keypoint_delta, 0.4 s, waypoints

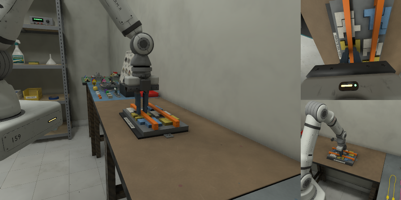R -27 175 600, 1 100 0, 93 -1 38, 13. Camera 221, 0 22 98, 100 -2 0

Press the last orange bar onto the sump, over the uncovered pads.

R499516500512499505489500495
